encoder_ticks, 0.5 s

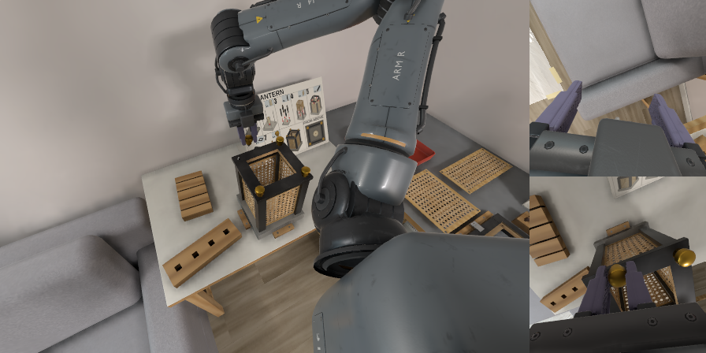R joints 22 135 -31 122 -68 32 -4, 247 -551 293, -6 -4 -100, -93 -35 7, 25. L joints 39 -11 -6 83 -13 -108 23, 638 95 165, 25 -7 -96, 0 -100 7, 94. Torso joints 450. Base. Head -86 52. Camera 165 -75 717, 4 -62 -79, -100 -7 0
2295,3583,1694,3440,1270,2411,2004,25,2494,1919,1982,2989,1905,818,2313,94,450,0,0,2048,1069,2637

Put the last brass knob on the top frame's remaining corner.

2236,3578,1820,3494,1256,2394,1727,0,2494,1918,1982,2990,1905,817,2312,94,450,0,0,2048,1070,2637
